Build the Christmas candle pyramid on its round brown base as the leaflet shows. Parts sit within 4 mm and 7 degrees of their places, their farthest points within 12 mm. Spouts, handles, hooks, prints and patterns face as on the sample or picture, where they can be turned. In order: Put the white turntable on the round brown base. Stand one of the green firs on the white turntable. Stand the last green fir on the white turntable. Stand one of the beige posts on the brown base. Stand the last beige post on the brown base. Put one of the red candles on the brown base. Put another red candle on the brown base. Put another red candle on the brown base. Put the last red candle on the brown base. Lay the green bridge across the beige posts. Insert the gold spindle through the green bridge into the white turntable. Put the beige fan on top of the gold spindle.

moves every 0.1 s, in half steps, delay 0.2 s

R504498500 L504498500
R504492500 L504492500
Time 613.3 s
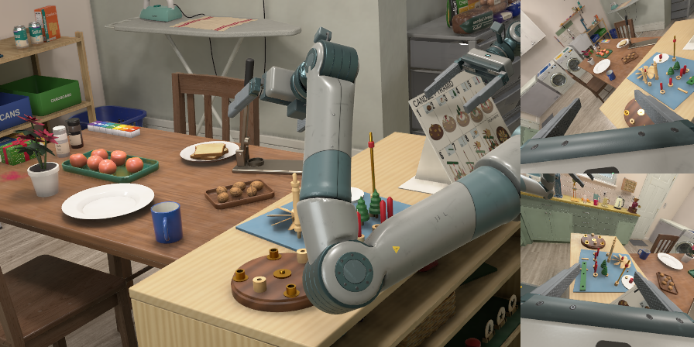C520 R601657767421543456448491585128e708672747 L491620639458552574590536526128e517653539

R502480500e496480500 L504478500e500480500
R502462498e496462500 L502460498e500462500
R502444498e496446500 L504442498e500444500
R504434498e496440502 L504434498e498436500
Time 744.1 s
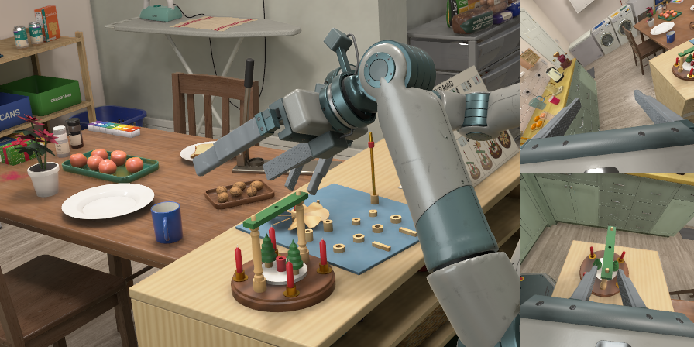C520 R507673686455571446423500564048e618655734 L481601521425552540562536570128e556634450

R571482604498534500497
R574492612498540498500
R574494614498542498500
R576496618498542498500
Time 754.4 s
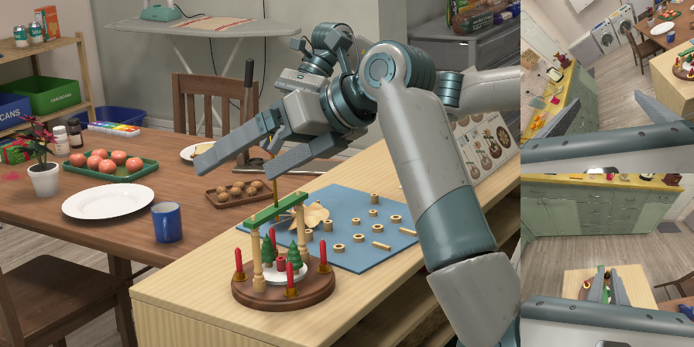C520 R491649666444571458439500580014e597643724 L481601521425552540562536570128e556634450

R504578502
R504558502500500500500
R504542502
R504536502
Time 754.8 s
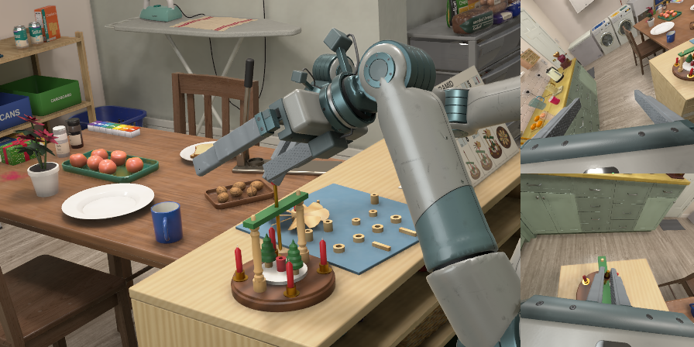C520 R491664666444571457439500579014e600652724 L481601521425552540562536570128e556634450

R504534502
R504534502
R504538502
R502534502
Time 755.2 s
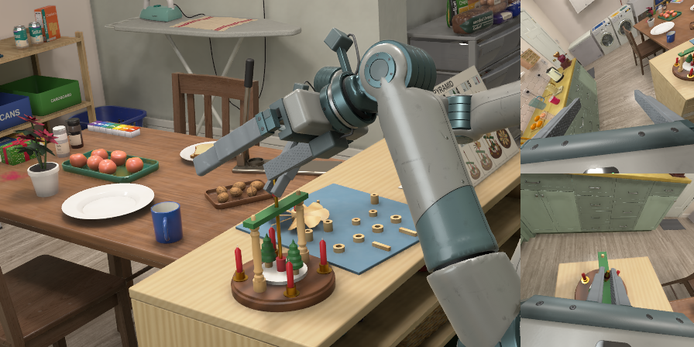C520 R491669666444571457439500579014e602655723 L481601521425552540562536570128e556634450

R502524502
hold
R504508502
hold
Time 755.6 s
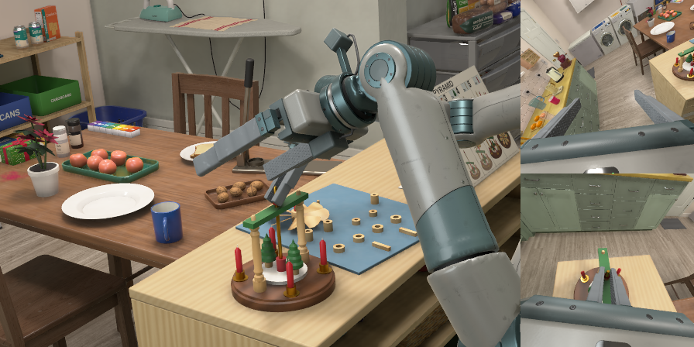C520 R491673666444571457439500579014e603657723 L481601521425552540562536570128e556634450

hold
R504502502
R502500502500500500521
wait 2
R504494502
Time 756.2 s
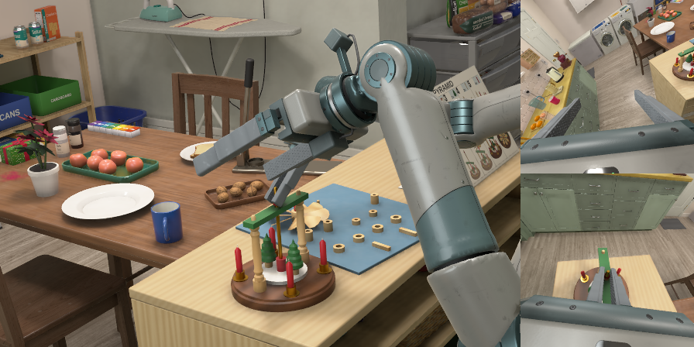C520 R491673666444571457439500579029e603657723 L481601521425552540562536570128e556634450

R504494500
hold
hold
hold
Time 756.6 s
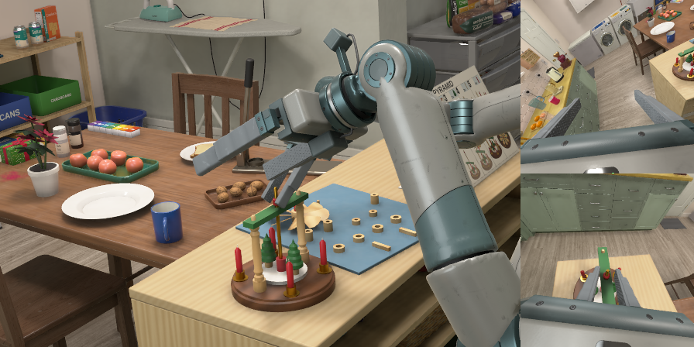C520 R491673667444571457439500579035e603657723 L481601521425552540562536570128e556634450

R506492503
R513486509
R524472520
R535462533e518488521
R541458555500504500500
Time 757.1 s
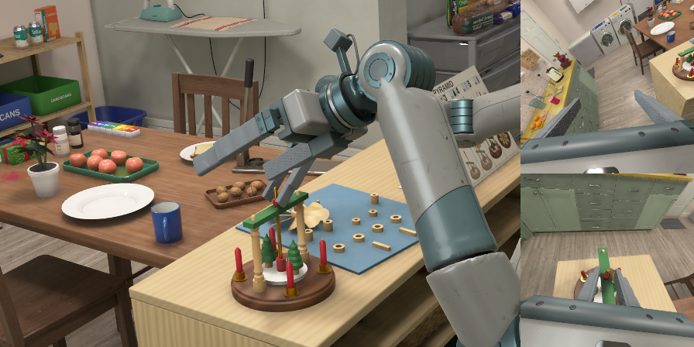C520 R492673667444571457439500579035e603657723 L481601521425552540562536570128e556634450

R542466575500508500503
R538486599500512500500
R534508614500514500500
R528530622500516498500
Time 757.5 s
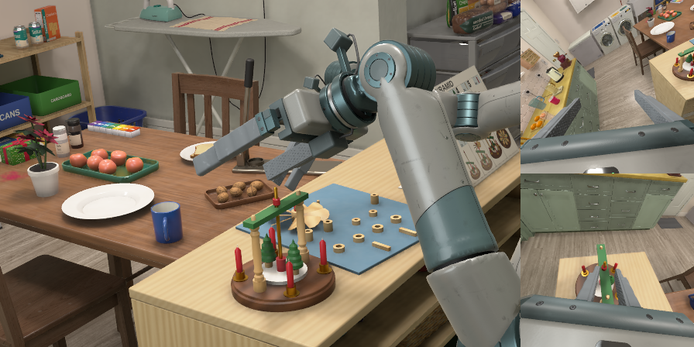C520 R498666677442571459442500581038e612654731 L481601521425552540562536570128e556634450

R524546624500518500500
R522556625500520500500
R522562625500520500500
R522564625500520500500
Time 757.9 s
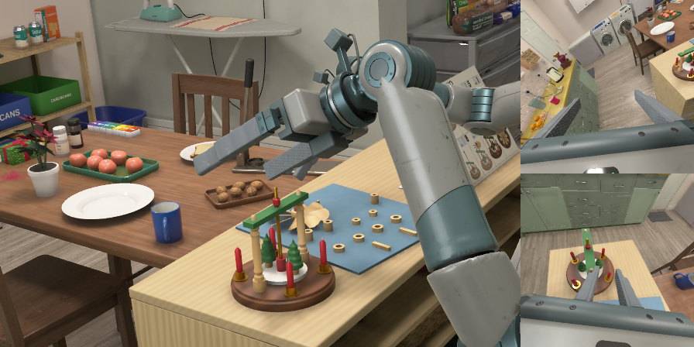C520 R503671698439571465450500587038e623656736 L481601521425552540562536570128e556634450

R522564625500520500503
R524566622502518500500
R524564622502518500500
R524562620502518502500
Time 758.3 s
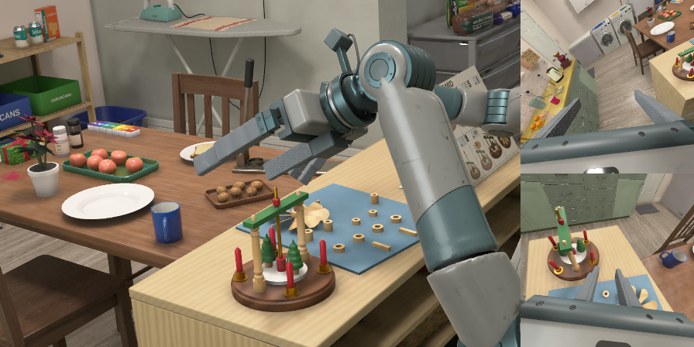C520 R506683720435571472461501592041e633658739 L481601521425552540562536570128e556634450

R522560615500518502500
R518554601500516500500
R517544585500514500500
R513530557502510500500
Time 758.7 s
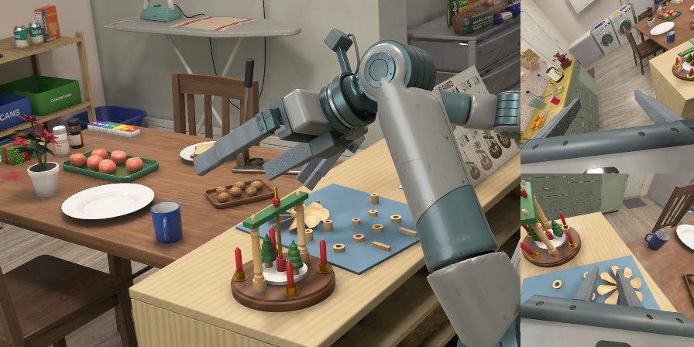C520 R510693738433571478469500595041e638660739 L481601521425552540562536570128e556634450

R509516535
R505506518502504500500
hold
R502500502
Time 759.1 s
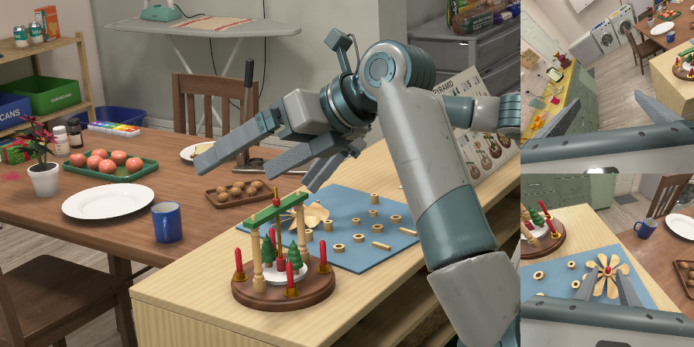C520 R512699750432571483475500597041e640661740 L481601521425552540562536570128e556634450

hold
hold
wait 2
R502498498
R500498498
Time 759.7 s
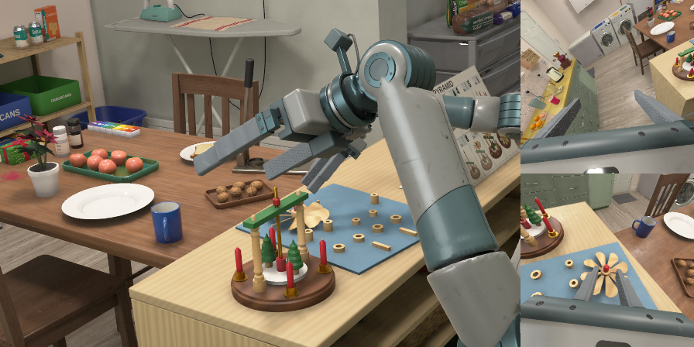C520 R512700751432571483476500597041e640661740 L481601521425552540562536570128e556634450

hold
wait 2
R498504498
R490512497
R477524494
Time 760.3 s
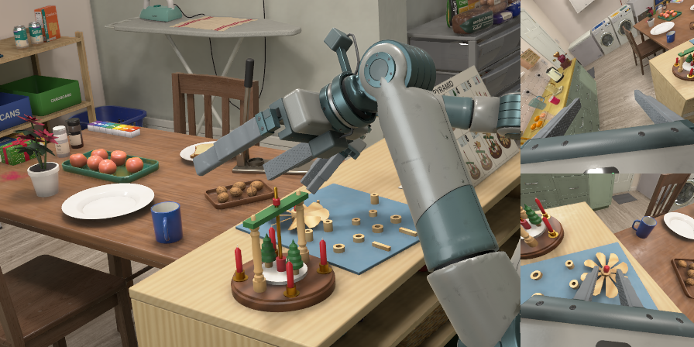C520 R512700750432571483476500597041e640661739 L481601521425552540562536570128e556634450

R469532491
R465536491
R467534491
R475528494
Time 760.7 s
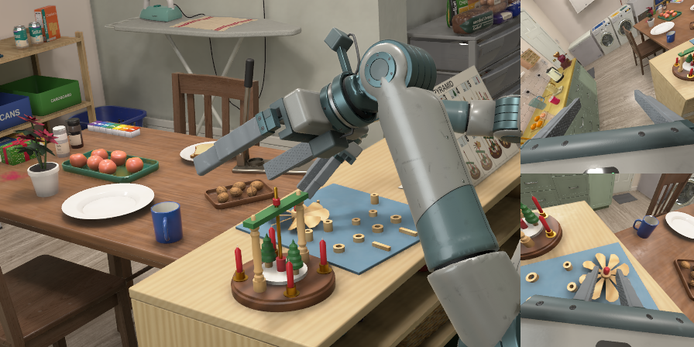C520 R508704749432571483476500597041e635663737 L481601521425552540562536570128e556634450

R484520495
R492510497500500502500
hold
hold
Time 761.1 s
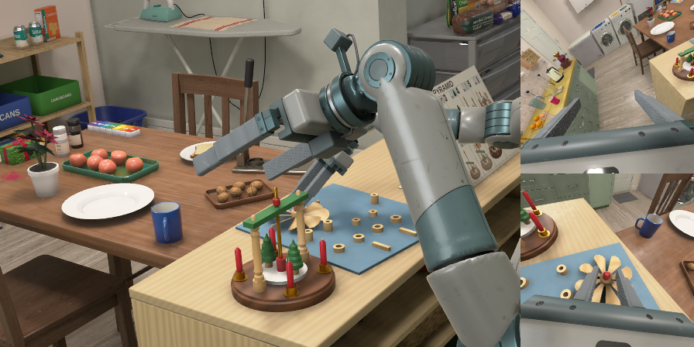C520 R503709748432571483476500597041e630664734 L481601521425552540562536570128e556634450

hold
R502498502500500500460
hold
hold
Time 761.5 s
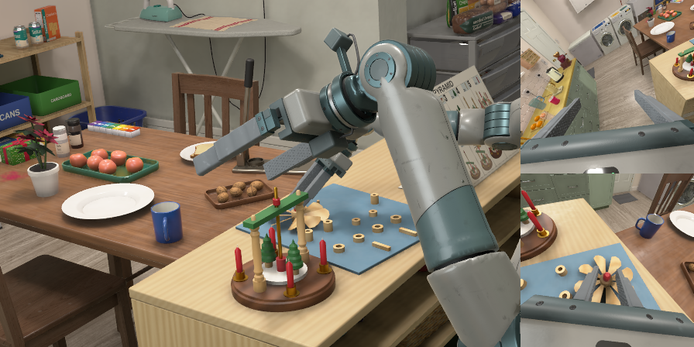C520 R503710748431571483476500597041e630665734 L481601521425552540562536570128e556634450

hold
R502496500
R502490500
R502482500
R504466498
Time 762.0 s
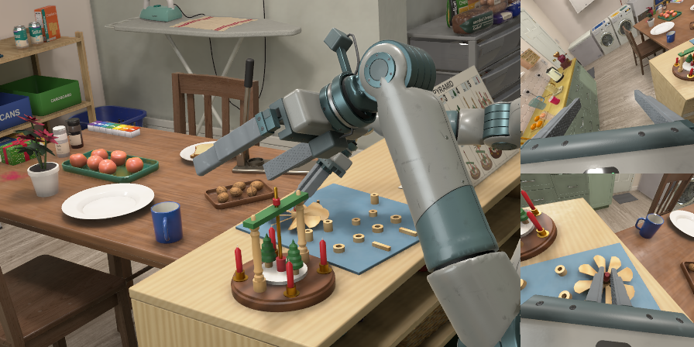C520 R502709748431571483476500597016e630664734 L481601521425552540562536570128e556634450

R503450492
R500434478500498500500
R497422460500496500500
R493416438500494500500e486482503
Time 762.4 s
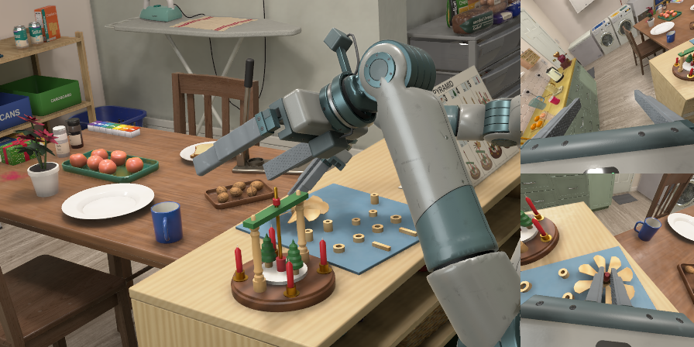C520 R502702747431571483476500597016e631662736 L481601521425552540562536570128e556634450

R492416422500492500500
R488416409498492500500
R488414405500490500500
R490414401498490500500
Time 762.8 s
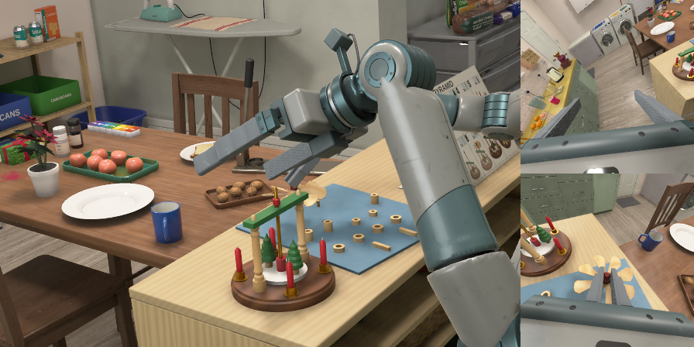C520 R500688734432571481472499596016e629658737 L481601521425552540562536570128e556634450

R490412401500490500500
R490414401500490500500
R490414401500490500500
R490418399498490500500
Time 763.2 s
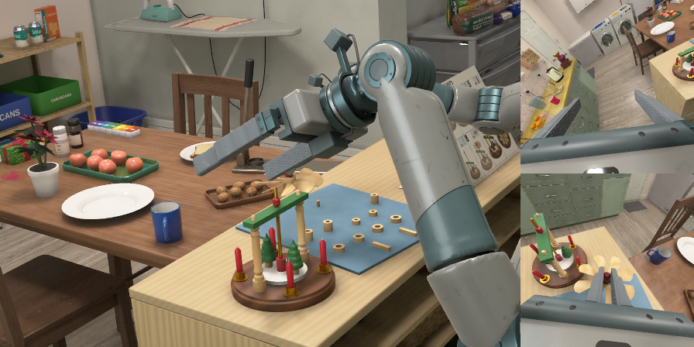C520 R498673717433571477467499594016e623654737 L481601521425552540562536570128e556634450

R489418397498490500500
R489424395498490500500
R489430391500490500500
R489440387500490500500
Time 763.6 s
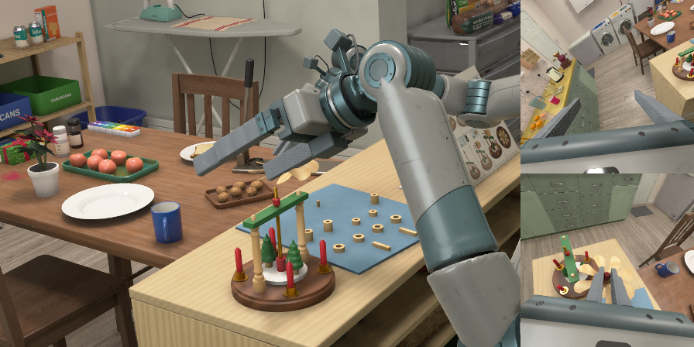C520 R495659699435571473462500592016e614649734 L481601521425552540562536570128e556634450

R486450385500490500500
R487464387498490500500
R489478397498490500500
R493494418498492502500
